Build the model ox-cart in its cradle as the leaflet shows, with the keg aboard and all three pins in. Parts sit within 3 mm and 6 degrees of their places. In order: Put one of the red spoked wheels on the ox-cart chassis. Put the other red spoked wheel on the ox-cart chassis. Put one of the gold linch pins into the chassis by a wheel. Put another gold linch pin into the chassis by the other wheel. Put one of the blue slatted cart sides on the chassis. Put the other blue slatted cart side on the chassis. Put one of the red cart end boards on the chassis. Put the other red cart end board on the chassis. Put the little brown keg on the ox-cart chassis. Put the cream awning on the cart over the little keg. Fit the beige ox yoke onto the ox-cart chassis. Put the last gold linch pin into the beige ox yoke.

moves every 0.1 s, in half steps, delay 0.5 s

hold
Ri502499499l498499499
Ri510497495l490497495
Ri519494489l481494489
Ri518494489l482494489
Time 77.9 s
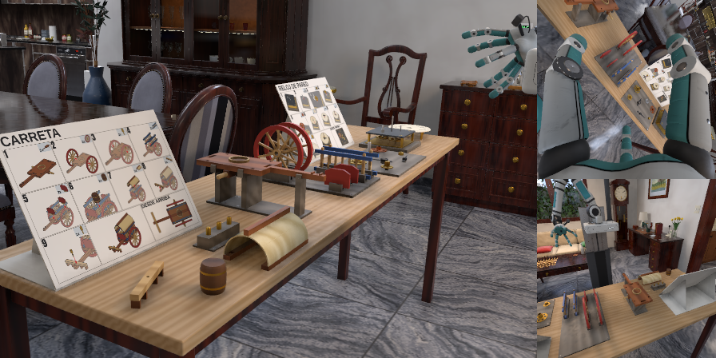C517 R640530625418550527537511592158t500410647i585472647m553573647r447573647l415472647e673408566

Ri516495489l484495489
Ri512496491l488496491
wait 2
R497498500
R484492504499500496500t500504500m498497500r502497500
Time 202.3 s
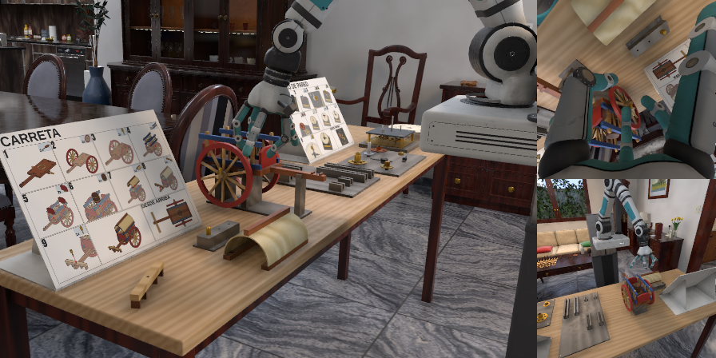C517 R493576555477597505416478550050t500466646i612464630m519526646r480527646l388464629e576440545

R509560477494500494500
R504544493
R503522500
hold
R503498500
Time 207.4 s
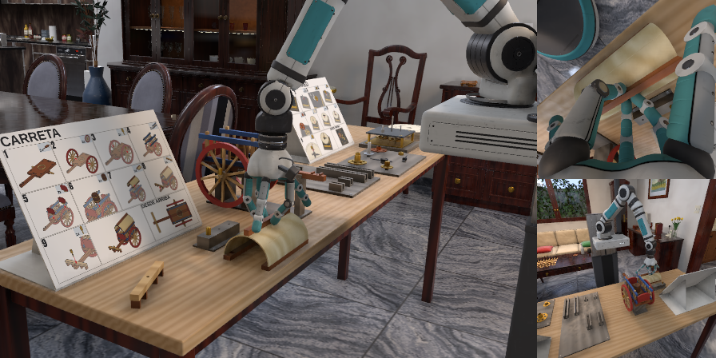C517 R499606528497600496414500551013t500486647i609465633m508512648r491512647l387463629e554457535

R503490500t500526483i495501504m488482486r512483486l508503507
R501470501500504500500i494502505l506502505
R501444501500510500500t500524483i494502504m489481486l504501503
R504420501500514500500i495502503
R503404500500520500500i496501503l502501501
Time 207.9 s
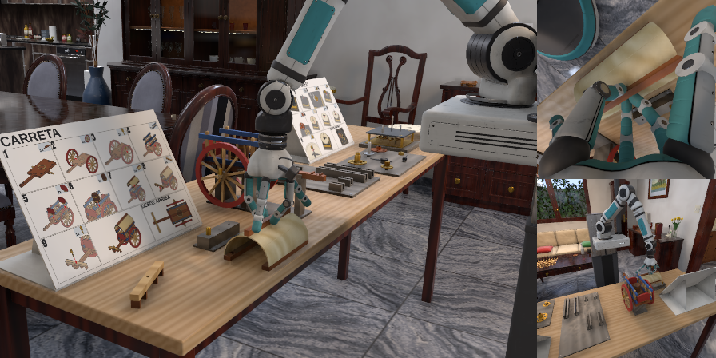C517 R499606528497600496414500551009t500487647i609465633m506510647r493510647l389464631e554457535

R501396501499524499500t500524484i494502504r511482487
R500394503500524497500
R500394506501526499500i498501501
R500400514501528499500i499501501m490481486
R497406528501532499500i498501501
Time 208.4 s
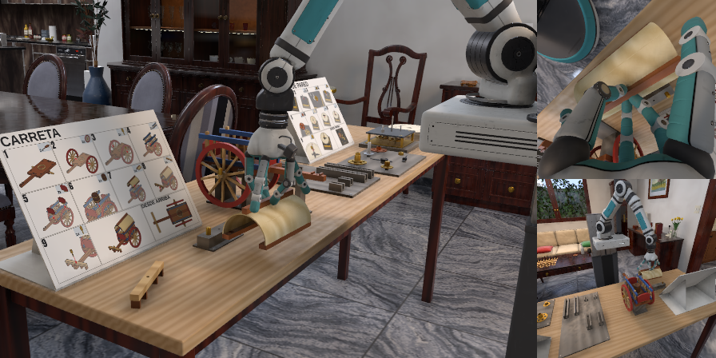C517 R499592528497600496418500558008t500488647i600467639m506510647r494510647l400467640e561450536

R491420542500534500500
R490438555499536499500i499500500r510482486
R487458566500536497500i499500500
R484474575501536499500i498501501r510482487
R484486580501536501500
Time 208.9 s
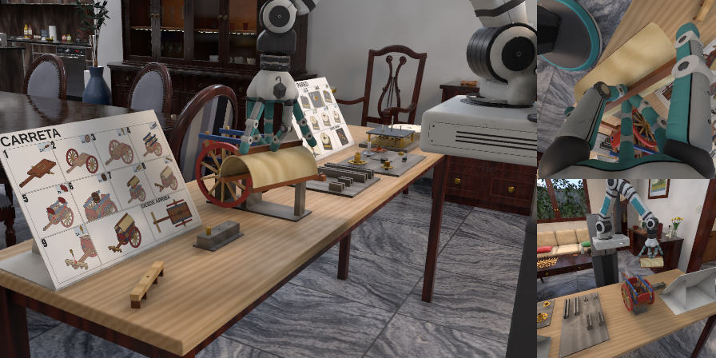C517 R498564530497600497436500577008t500488647i596469642m506510647r493510647l405469643e578438537

R484494586501536501500t500524483i497501501
R484498589501536499500
R481500589501536499500i498500501m491480487
R481500589501534501500
R482500590501534501500
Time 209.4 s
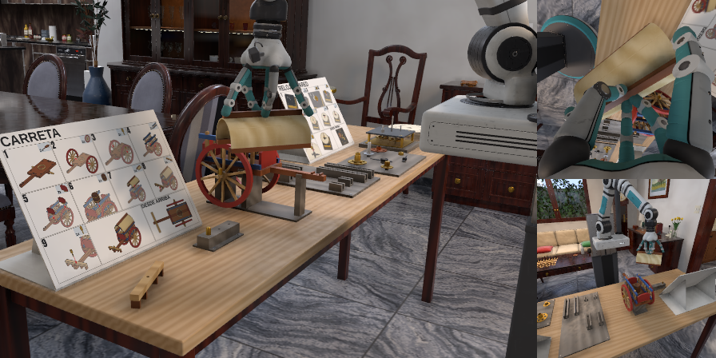C517 R494551547497600498466501594008t500488647i593470644m506510647r493510646l405469643e584436542

R484498589501536501500
R484498589501536501500
R482500588501536501500
R482502588501536501500
R484504580501534501500
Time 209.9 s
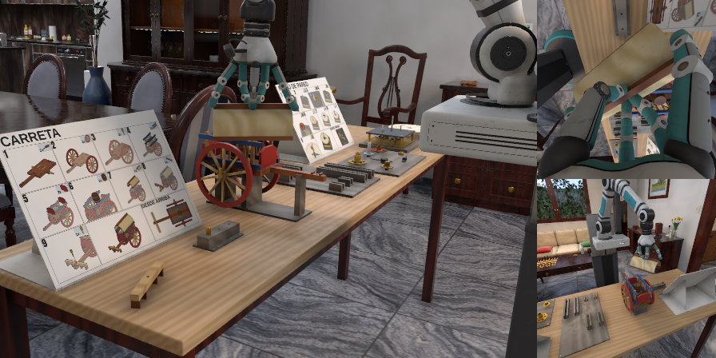C517 R488552572497600500500500600008t500488647i590471645m506510647r493510646l405469643e578439550

R485506573501530501500
R490510558501526501500m491480486r509482487
R495514538501520501500
R500512520501510501500
R501504507501504501500
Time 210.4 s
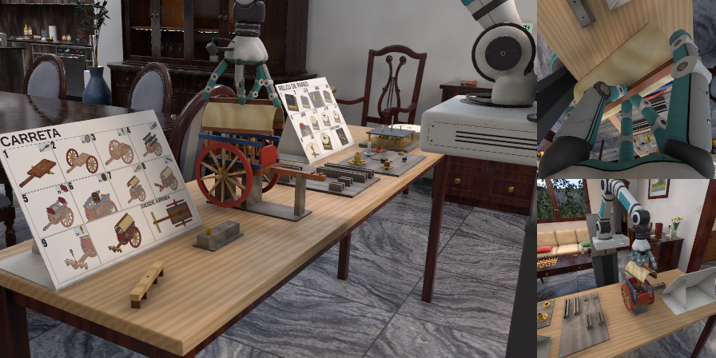C517 R483552597497600501535500594008t500488647i590471645m506510647r493510646l405469643e571445559

R501498501
hold
hold
hold
R504498501501500501500m492480486r508481487
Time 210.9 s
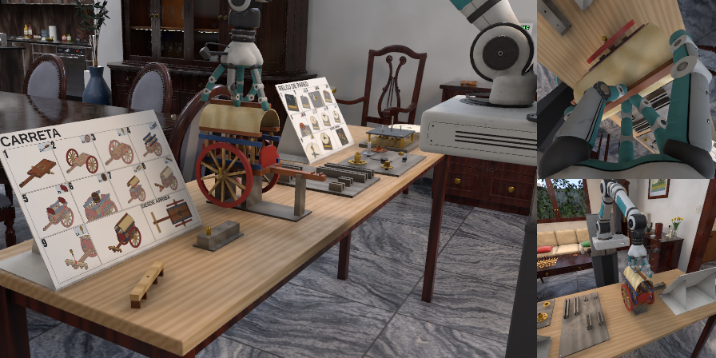C517 R480556608496600502551500586008t500488647i590471645m506510647r493510646l405469643e566450566

R506500503
R504504501
R504508501
R503508500
R503508500
R504496501m493480487
R504490501
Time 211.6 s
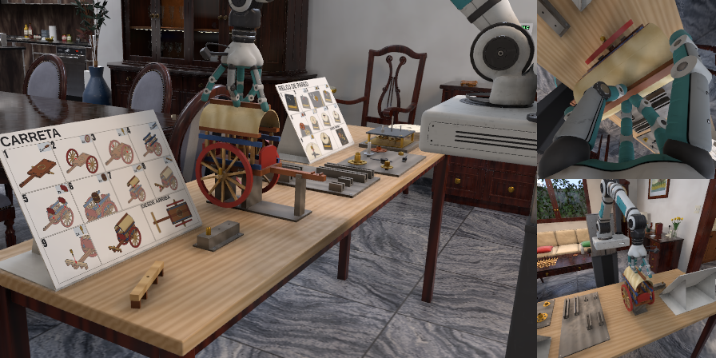C517 R480556608496600503552499586007t500488647i590471645m506509647r493510646l405469643e566450566

hold
R503498500
hold
hold
R503490500
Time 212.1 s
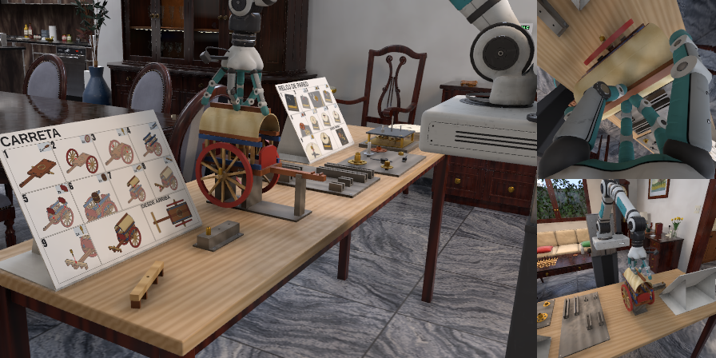C517 R480558608496600503552499586007t500488647i590471645m506509647r493510646l405469643e566451566

R503484500
R504486501
hold
hold
Rt500525482m494479487r507481487
hold
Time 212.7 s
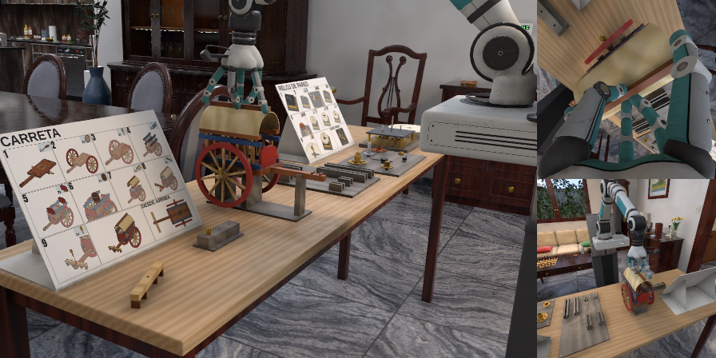C517 R480557608496600503552499586007t500488647i590471645m506509647r493510646l405469643e566450566

R503498500499498501500
R503500500
R501504501499500501500
R501508501
R503510500
R503510500
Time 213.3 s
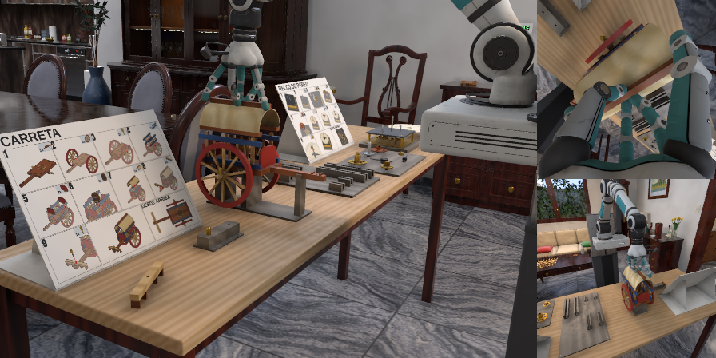C517 R480555608496600503552499586007t500488647i590471645m506509647r493509646l405469643e567450566

R503508500
R504504501
hold
hold
R503498500m494479487r506482488
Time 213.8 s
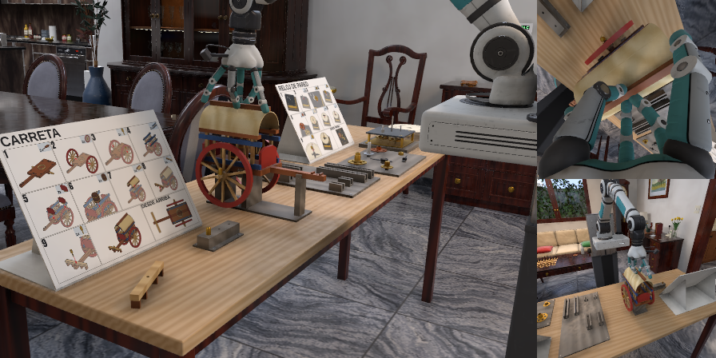C517 R480558608495600502551501586007t500488647i590471645m506509647r493509646l405469643e566451566

Rt500515491m496489494r504490494l497499498
Rt500501499m500499499r500499499l499500500
R503496500t500499500m501500500r500501500
Rm501500500
Rt500500499m501500500r499500500
Rt500500499m501501499r499500499l501500500
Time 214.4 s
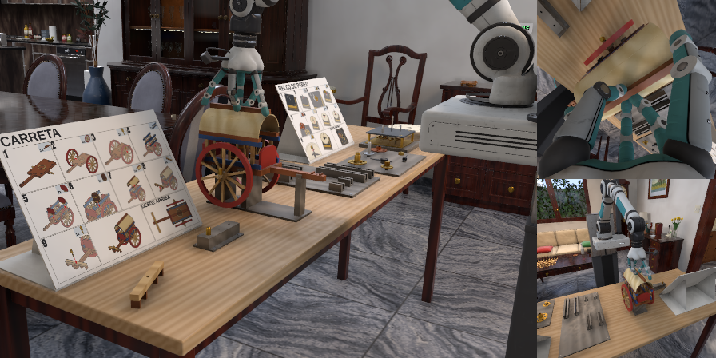C517 R480559608495600502551501586007t500488647i590471645m506509647r493509646l405469643e566451566

Rt500497499i504499498m503504499r497503499l497499498
Rt500493499i513496492m506507499r494507499l490496493
R504488501t500491499i516495489m506507500r494508500l488496492
R504470501t500495500i515495489r496505501
R502456490500490503500i510497492m502502501r499502501l495498496
R495452466501474504500i508498494
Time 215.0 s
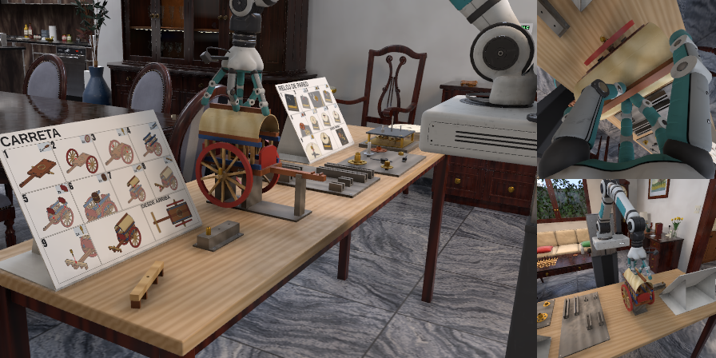C517 R480559608495600502551501586013t500485647i590471645m508511647r492511647l405470643e566451566

R489470441503462509500i504499497l496499497
R481504421503458511500i503499498l496499496
R477532408504456513500l496499496
R477544405506458514500
R478546406506460514500
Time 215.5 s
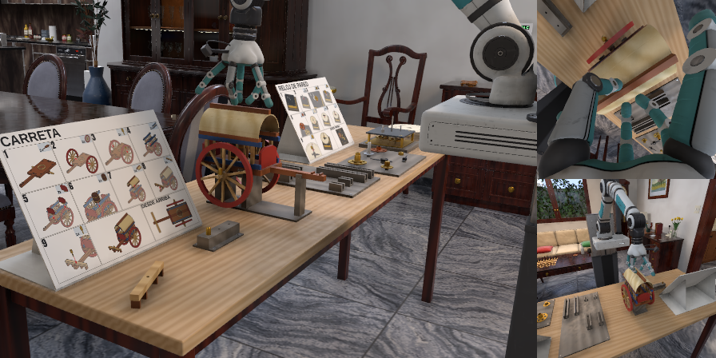C517 R480553607494600502548501588030t500477646i607465633m514518646r486519646l395466636e568449565

R478546406506460511500
R477546408507460510500
R477546408508460509500
R478546406507460507500
R477544408508460506500
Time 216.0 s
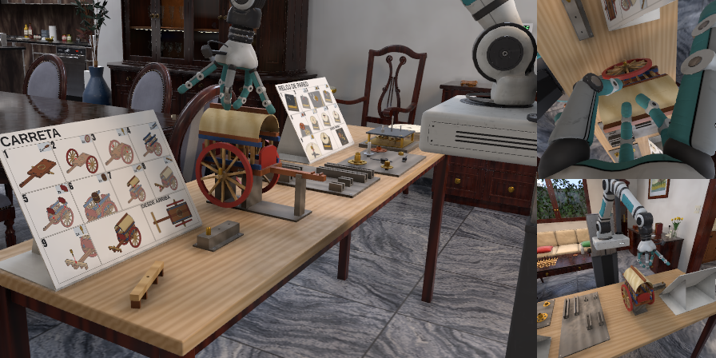C517 R474556585483599502511500599030t500477647i613463629m514519647r487519647l393465634e570445556

R477546408510460504500
R475544406508460503500
R475544406507460499500
R475546409507460496500
R475546409506460494500
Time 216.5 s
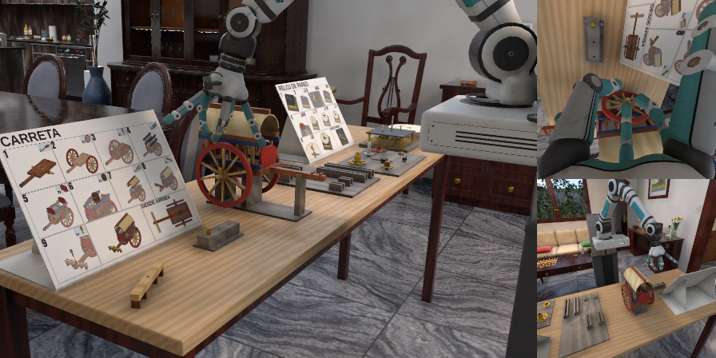C517 R466571556474597501469491595030t500477647i613464629m514519647r487519647l393465634e562449546

R477544408504460493500
R475544406504460490500
R475544406504460487500
R474546408504458487500
R475546409502458487500
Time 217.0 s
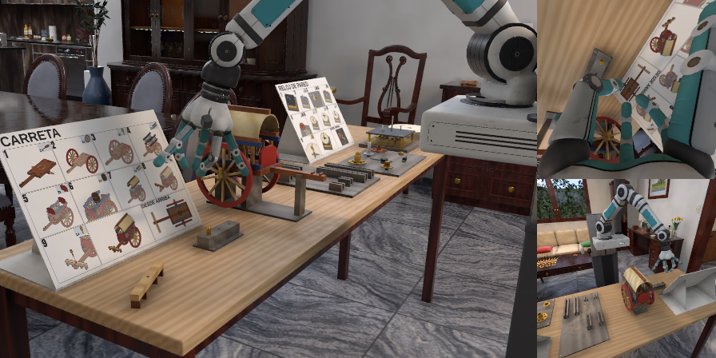C517 R459583533475597499438485577030t500477647i613464629m514519647r487519647l393465634e553457537

R477546414499460487500
R478544421497462489500
R482542433499468493500
R489538457499478496500
R496526479497486497500
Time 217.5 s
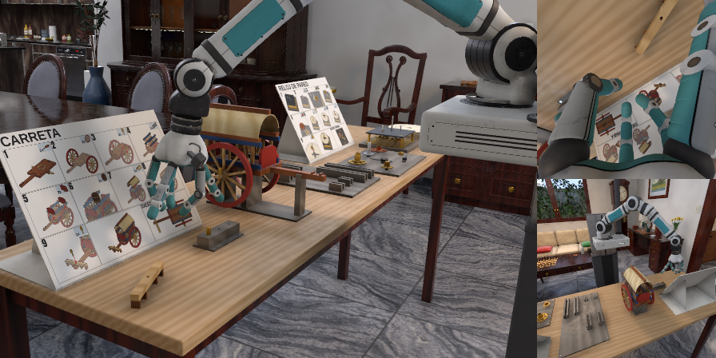C517 R451596507487599496412490546030t500477647i613463629m514519647r487519647l393465634e542475525

R500510494
hold
hold
hold
R501508501
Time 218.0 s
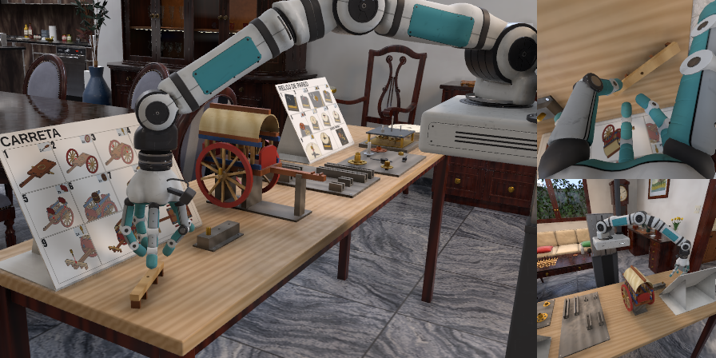C517 R446609487498600494401499516030t500477647i613463629m514519647r487519647l393465634e534500516

R501520501
R501524501
R504522501501500501500
R504518501
R503516500
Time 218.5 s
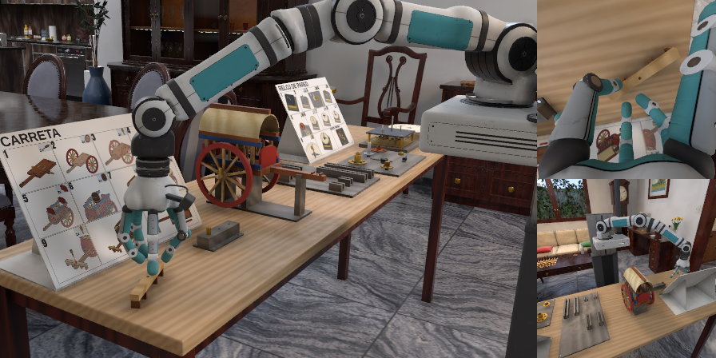C517 R445611486499600493401500513030t500477647i613463629m514519647r487519647l393465634e534503516

R503508500
hold
hold
hold
Rt500502500m498498500r501499500l495498495
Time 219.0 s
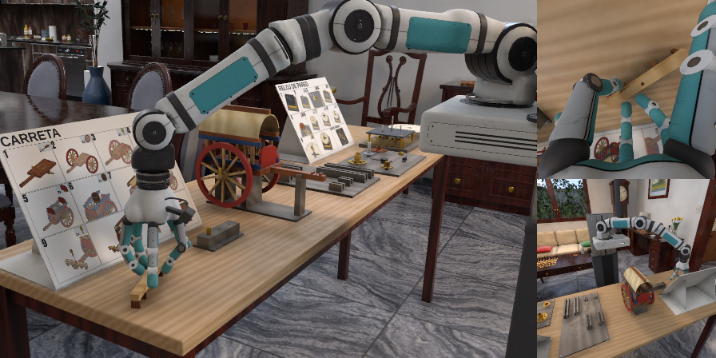C517 R445618486499600493401499513030t500477647i613463629m514519647r487519647l392465634e533508516

Rt500505500m496496500r503496500
Rt500505500m496495500
Rt500505500m496495500r503496500
Rt500505500m496495499r503496500
Rt500505500m496495499r503496500
Rt500500499m499499499r503495500
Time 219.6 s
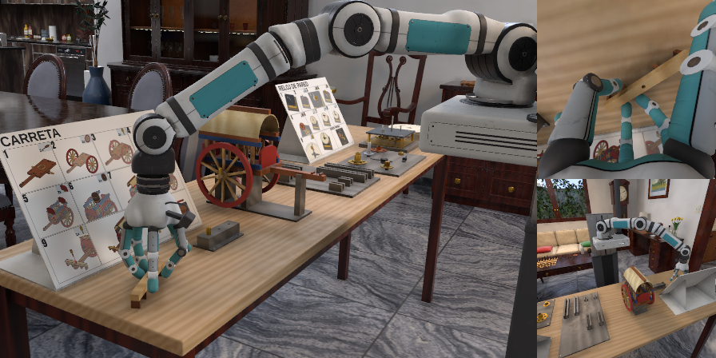C517 R445618486499600493401499513030t500477647i613463629m514518647r487518647l392465634e533508516

Rt500505497m498495497r502497498
Rt500514492i498501502m493489493r506491493l498500498
Rt500523487i495502505m490484489r510486489l501501501
R503494500t500524484i493502506m489482487r511484487l504501503
R504478501t500523485i493502506r510483488l505501503
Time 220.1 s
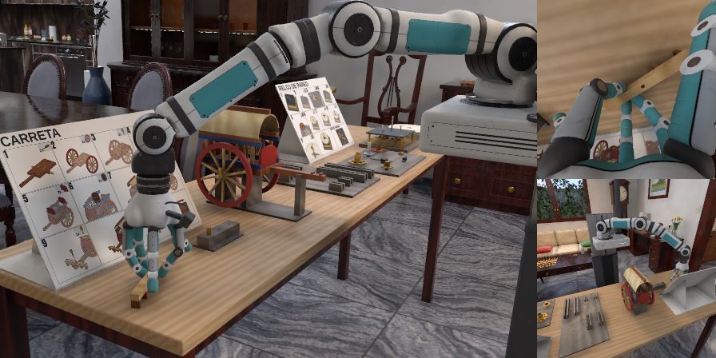C517 R445618486498600493401499513016t500484647i613463629m509513648r491513647l392465633e533508516

R507460507i494502505r509483488l504501503
R525454529500504500500i494502505
R548460551500506500500l499500500
R562464566500508500500
R567466574500508500500
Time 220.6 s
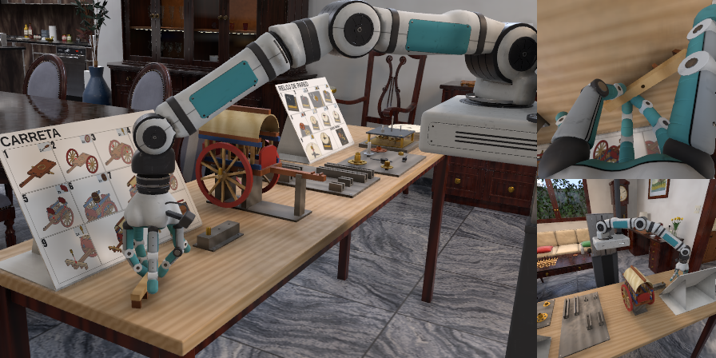C517 R445618486499600493401499513012t500486646i608465633m507512646r493512646l395466636e533508516

R571468578500508500500m491481487r508483488l501500500
R571468578500508497500l502501501
R571468578500510497500l503501502
R570470577501510499500l505502503
R570470577501508499500
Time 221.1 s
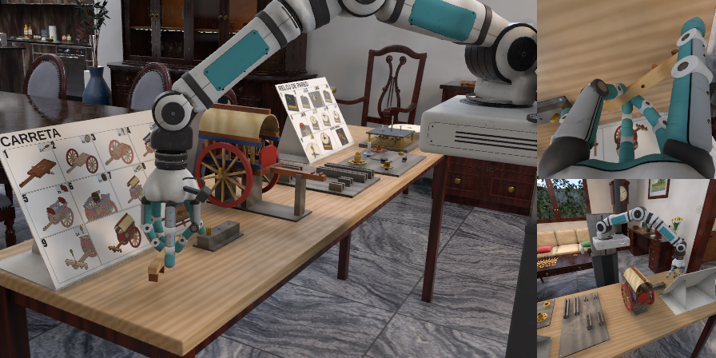C517 R454608495498600493402499517012t500486646i601467639m507512646r493512646l401468640e537487520

R570470577501508499500
R571470578500510500500
R571468578500510500500r507482489l502500501
R570468580501508499500
R569470578501508499500
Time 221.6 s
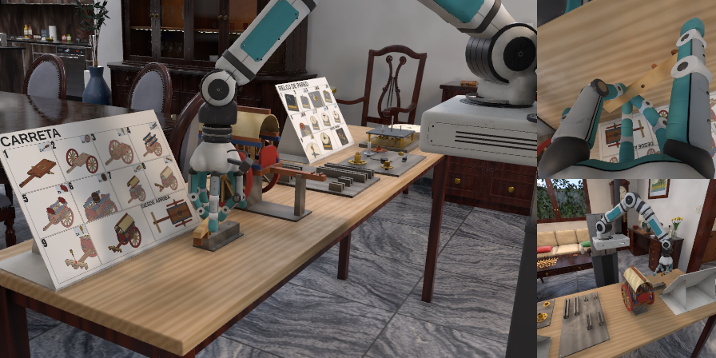C517 R473600517497600493403499526011t500486646i600467640m507512646r493512646l404469642e547466531

R570470577501510499500m492481488
R570470577501510499500
R570470577500508500500
R571470578500508500500
R571470578501510499500
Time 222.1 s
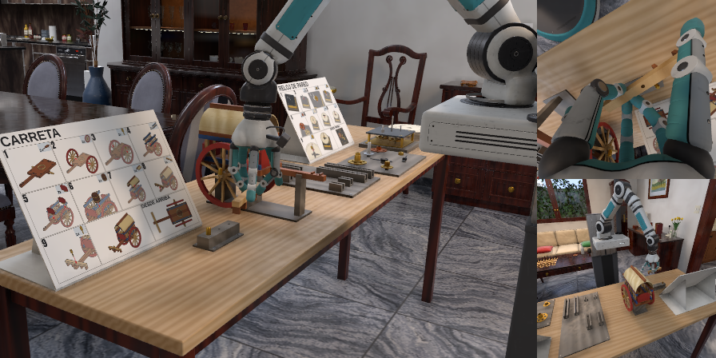C517 R494591541496600494406499535011t500486646i600467640m507512646r493511646l408470644e562449544

R569472578501510499500
R569478578501508499500m493480488
R567488577501508499500
R560512567501508499500
R549536556501506499500
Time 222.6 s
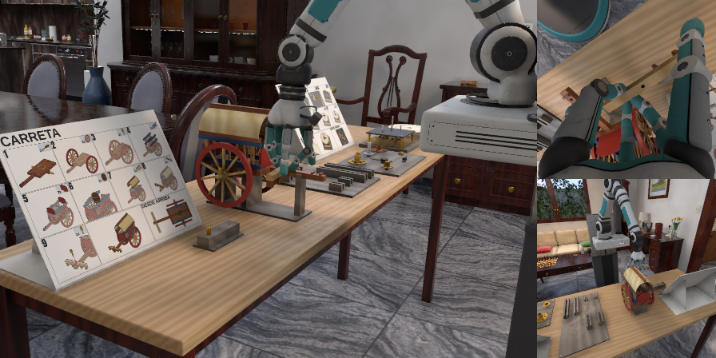C517 R511584561495600494409499542011t500486646i600467640m507511646r493511646l408470644e575441551

R531546534r506482488
R513544513500502500500
R503526503
R501508501
hold
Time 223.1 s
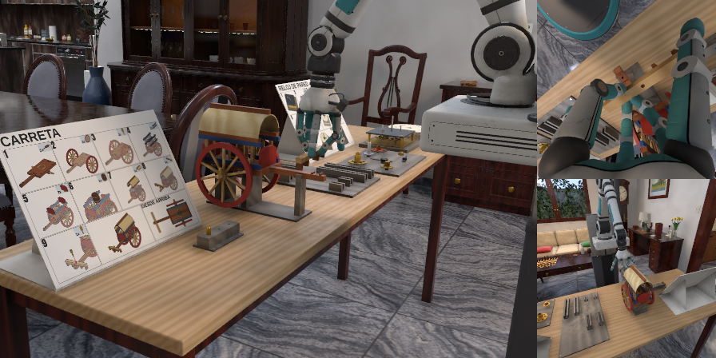C517 R529581581495600494413499550011t500485646i600467640m507511646r493511646l408470644e586437557

hold
hold
R500498500497500500500m494480487r505482489
R500498500494498500500
R501498501493498501500
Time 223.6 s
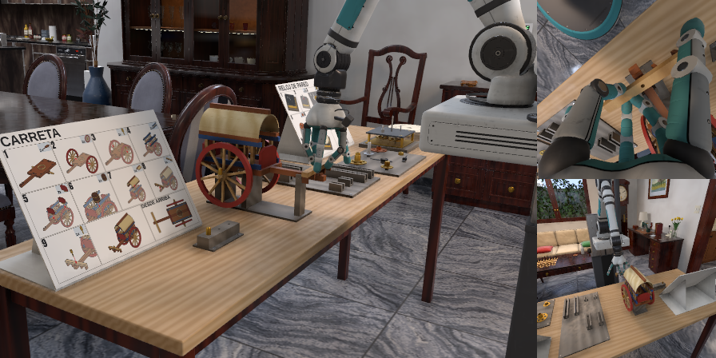C517 R533590586495600494414499551011t500485646i600467640m507511646r493511646l408470644e581440562

R501498501493498501500
R501502501
R501506501499500501500
R503508500
R504510501
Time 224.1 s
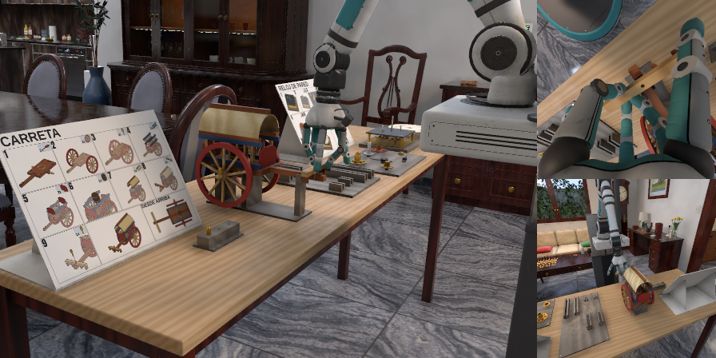C517 R533590585496600492414500551011t500485647i600467640m507511646r493511646l408470644e581440563

R503510500
R503504500t500524484m495480488r504482489
hold
R503498500
hold
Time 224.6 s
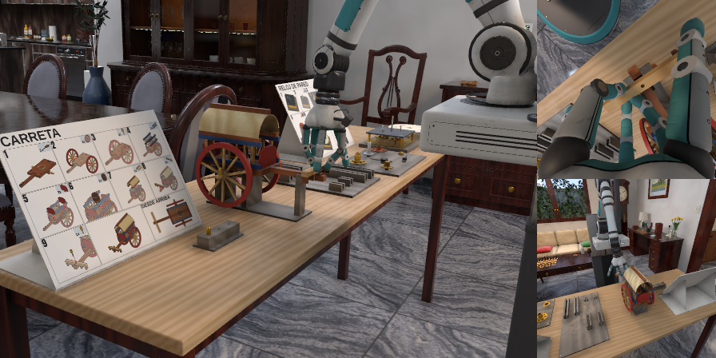C517 R532591586495599489413501550011t500485647i600467640m507511646r493511646l408470644e580441565

Rt500518489m496485492r505488493
Rt500506497m499495498r501495498
R503496500t500499500m500501500r499500500
Rr499500500
Rt500500499m501500499r499501499
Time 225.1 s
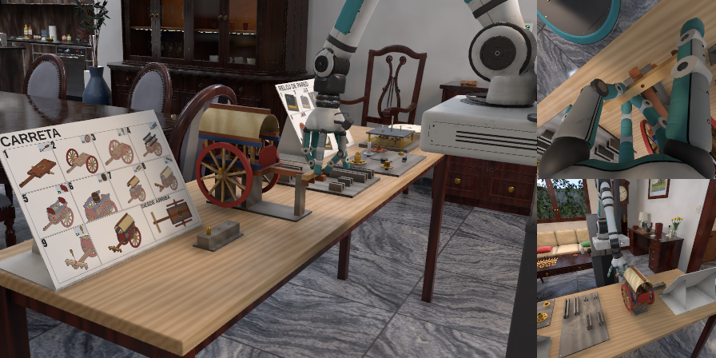C517 R533593585495599489413501550011t500485647i600467640m507511646r492511646l408470644e579442565

Rt500500499m501500499
Rt500498499m502502499r498502499
Rt500497499m503503500r497503500
R503494500
R503478503t500499500i505498497m502502501l492498495
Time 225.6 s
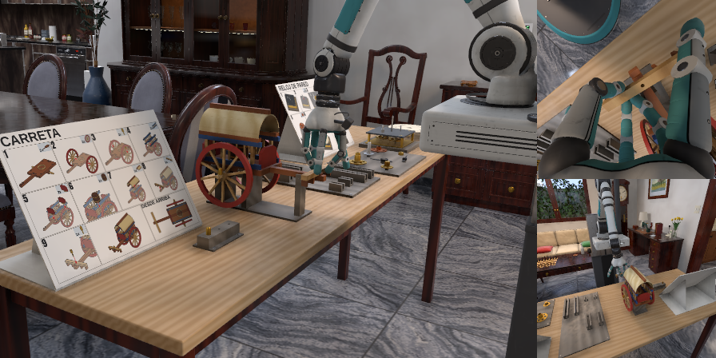C517 R533593585495599489413501550015t500482647i600467640m507513647r492512646l408470644e579442565

R500462500500498500500i507498495r499501501l488496492
R487454487503490506500l484495489
R471456473507480513500i505498496m501500500l488496491
R457464459510474516500i506498495l492497493
R448474450511470517500i505498495l496499496
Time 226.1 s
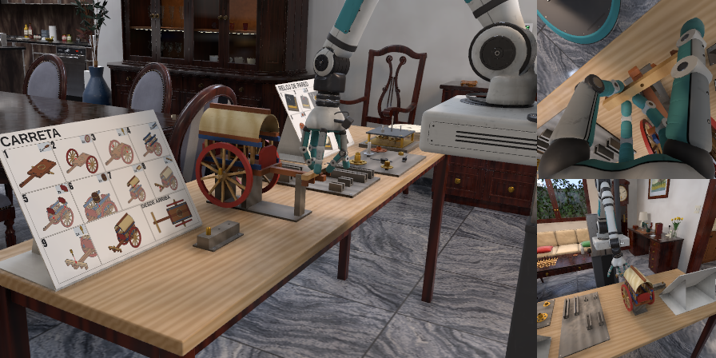C517 R533592585495599489413501550022t500480646i601467640m510515646r489515645l408470644e579442565

R442480447513470518500i504499496
R441482446514470517500
R440480444514468514500
R438480443514468514500
R437480441514468511500
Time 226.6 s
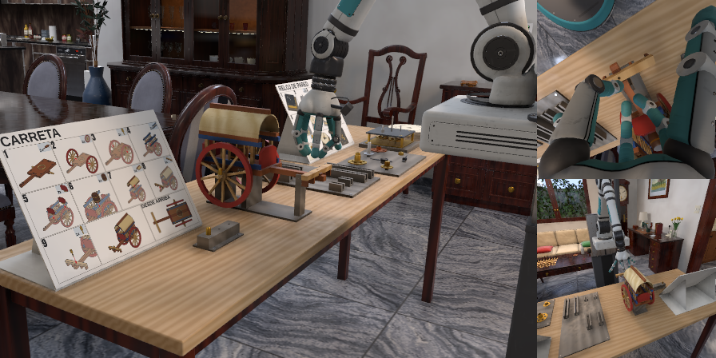C517 R524581579487599494407490535024t500480646i609464632m511516646r488516646l392465633e586437557

R435480440514468509500
R433480440514468506500
R431480439514466500500
R431478439513466496500
R433480440513466493500
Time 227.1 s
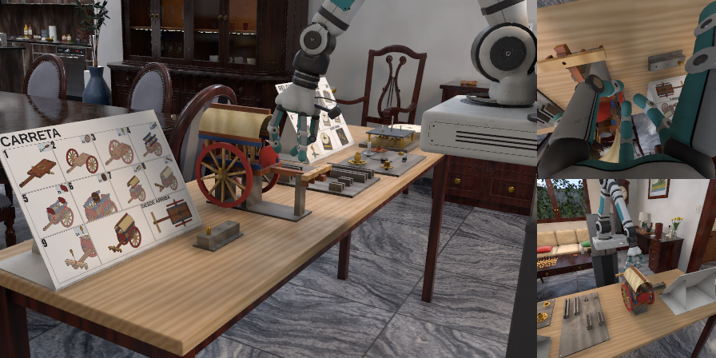C517 R505576562474596502404474500024t500480646i612464629m511516646r488516646l392465633e584436547

R437488444511466492500
R441498449510468490500
R448514453509468492500
R458530460510468493500
R468550470510468496500
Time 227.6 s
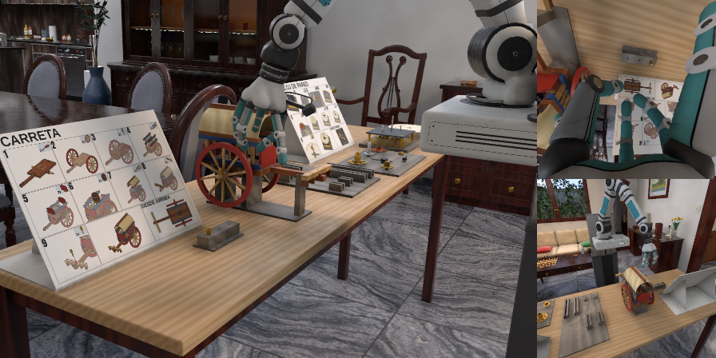C517 R485570545474596506409478465024t500480646i612464629m511516646r488516646l392465633e575440541

R475568477509470497500
R487580487507474499500
R496584493508478500500
R501584499508480503500
R503580500507482501500
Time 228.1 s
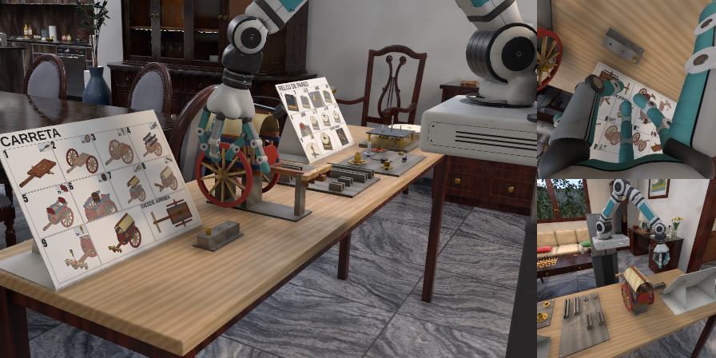C517 R472575533479597509421489440024t500480646i612464629m511516646r488516646l392465633e564447536

R504564501506486500500
R503546500504490501500
R503522500501494501500
hold
hold
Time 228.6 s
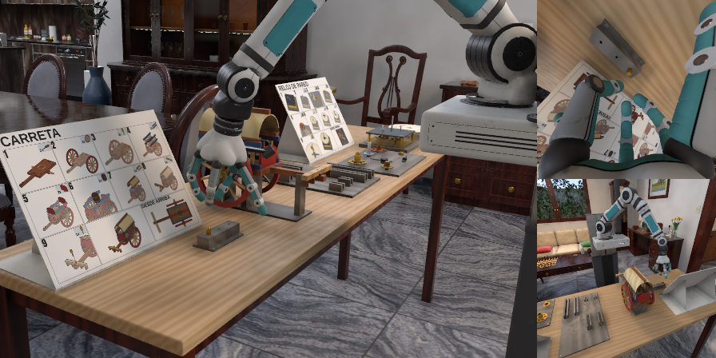C517 R469599530479597512437496423024t500480646i612464629m511516646r488516646l392465633e551460532

hold
R500508503t500501500m499499500r501499500l496498496
R497518506t500500501m500499500r500501500
R497522506t500505498i499500501m497496498r503497498l497499497
R499520504t500501500i500499500m499499500r500499500l496499497
R497516503t500501500
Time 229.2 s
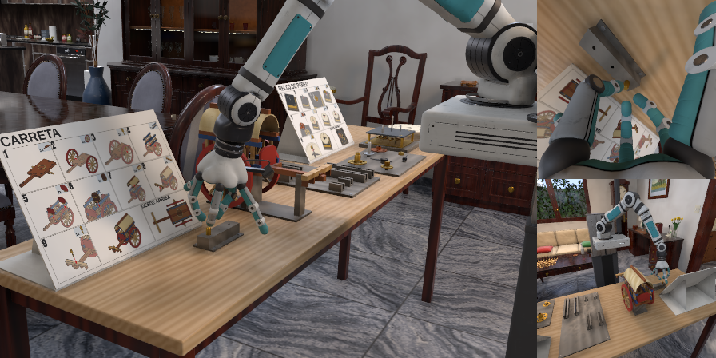C517 R469607530478597513442498418024t500480646i612464629m511516646r488516646l392465633e546467531

R497514503t500506497i497501503m497496498r503496498l499500499
R500508503t500500501i500501500m500500501r500500501l498500498
Rt500501500m499499500r501499500l499500499
Rt500504498i498501502m497496498r503497498l503501503
Rt500499501i501499499m501501501r500500501l499500499
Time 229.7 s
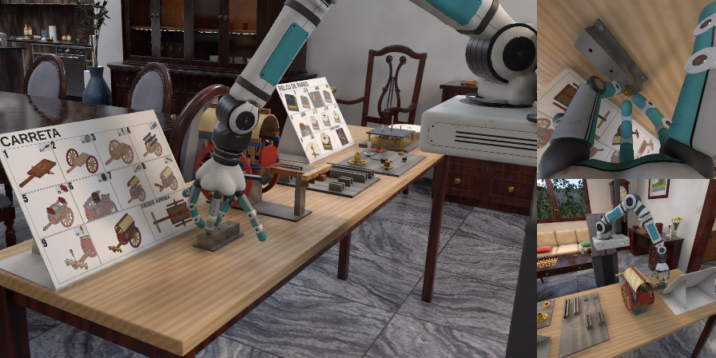C517 R468612531478597513442497418018t500483645i612463629m510513646r490514645l390464632e544470531

Rt500499502m500500501
Rt500501502m499498501r501499501
Rt500504500r503496500l498499498
Rt500505500m497496500
Rt500505500m497496500r503496500
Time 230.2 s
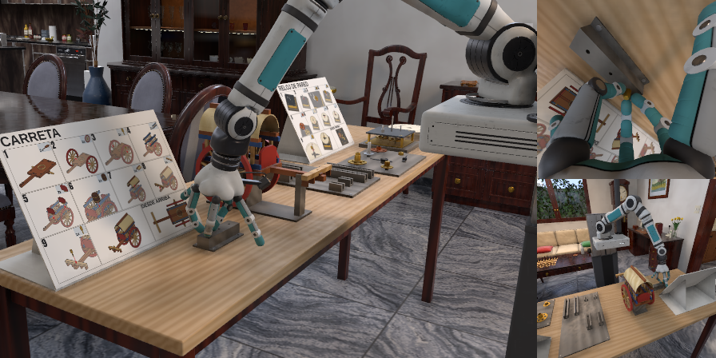C517 R467614532478597513442497418014t500485645i612464630m508512646r491513645l388464630e542472531

Rt500499500m500500499r503496500
Rt500509494i498501502m495494495r505493495l499500499
Rt500517488i495502504m491487490r509488490l502501502
R501496501t500524483i494502505m487483486r512484485l505501504
R503478500t500519487i494502505m489486489r509486489l507502506
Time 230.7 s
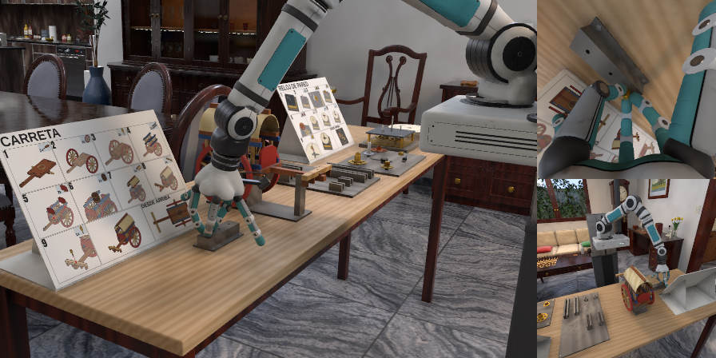C517 R467614532478597513442497418009t500487647i612463629m507510647r492511647l390464632e542472531

R504456501i494502505l507502505
R507440504499504501500t500518488i494502505l506502505
R515434513497512500500i494502504l505502503
R544440533497522497500i494502504l505502503
R569450550497532497500t500519487i494502504m490485489r510486489
